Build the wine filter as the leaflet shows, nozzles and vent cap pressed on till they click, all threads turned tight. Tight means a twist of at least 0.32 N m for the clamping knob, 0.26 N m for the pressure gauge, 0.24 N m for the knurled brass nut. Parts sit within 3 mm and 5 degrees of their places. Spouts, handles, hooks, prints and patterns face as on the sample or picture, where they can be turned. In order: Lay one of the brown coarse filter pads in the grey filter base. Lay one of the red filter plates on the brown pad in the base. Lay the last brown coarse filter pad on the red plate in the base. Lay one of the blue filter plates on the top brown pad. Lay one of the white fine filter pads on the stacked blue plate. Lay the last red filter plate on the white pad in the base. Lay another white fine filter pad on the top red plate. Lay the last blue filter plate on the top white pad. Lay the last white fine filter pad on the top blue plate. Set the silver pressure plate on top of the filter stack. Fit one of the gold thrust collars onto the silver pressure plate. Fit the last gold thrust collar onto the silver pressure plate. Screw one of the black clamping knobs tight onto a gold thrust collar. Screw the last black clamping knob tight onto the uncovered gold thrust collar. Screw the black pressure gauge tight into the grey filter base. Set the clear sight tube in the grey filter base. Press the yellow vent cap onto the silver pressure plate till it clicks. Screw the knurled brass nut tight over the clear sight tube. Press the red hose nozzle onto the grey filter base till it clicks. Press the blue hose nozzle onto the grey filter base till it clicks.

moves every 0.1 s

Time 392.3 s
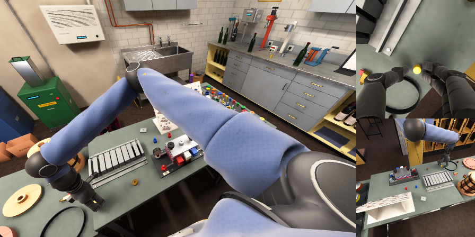C542 R394687303500600500586500449031t500472677i515526678m485526678e463557371

Rt500505500i500496500
Rt500505500m500496500
Rt500505500i500496500m500496500
Rt500505500i500496500m500496500
Rt500505500i500496500m500496500
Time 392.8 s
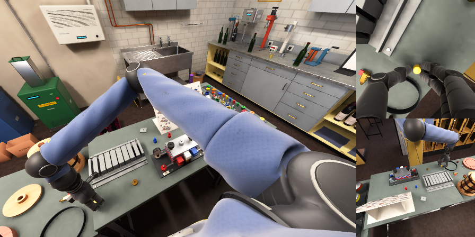C542 R394687303500600500586500449018t500480677i515521678m485520678e463557371

Rt500505500i500496500m500496500
Rt500505500i500496500m500496500
Rt500505500i500496500m500496500
Rt500500499i500501500m500496500
Rt500499500m500495500
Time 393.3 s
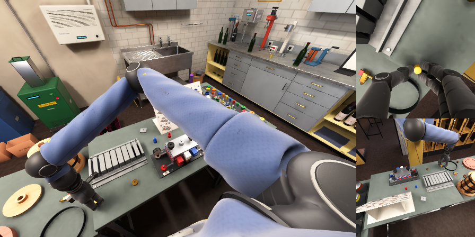C542 R394687303500600500586500449010t500485677i515518678m485515678e463557372

Rt500505498i500496499m500498499
Rt500511496i500493498m500496498
Rt500509497i500494499m500498499
R500498499t500508497i500494498m500496498
R500491499i500493497
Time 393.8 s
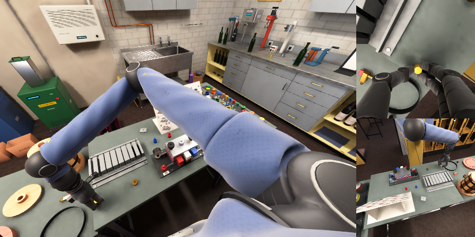C542 R394687303500600500586500449007t500487676i515518678m485514678e463556372

R500483499i500492497
R503480502
R509481505
R521482512
R533482520e532482521
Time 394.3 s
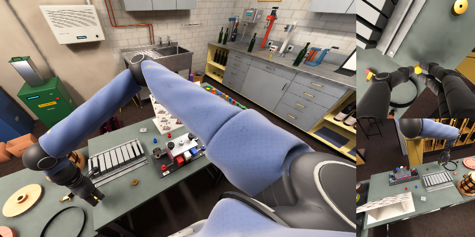C542 R399677306500600500586500449006t500487676i515518678m485514677e469550376

R540480525t500508497i500492497e540480524
R542480526i500491497m500495498
R542480526t500510496i500490497
R542479526t500511496m500494498
R542480525i500489496
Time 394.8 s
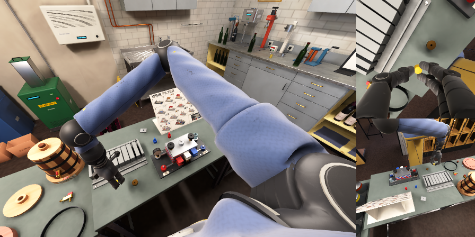C542 R422667320499600500586501449006t500487676i515518678m485513677e494540388

R542480525t500510496e550482515
R542480526e554481514
R542479526e555483511
R541479526
R541480526
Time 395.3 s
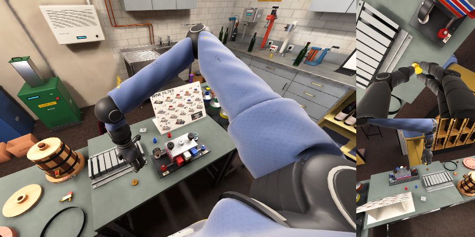C542 R446656335499600500586501449006t500488676i515518678m485513677e525530396

R542480526
R542480525e562485501
R542480526
R542481526
R543484527
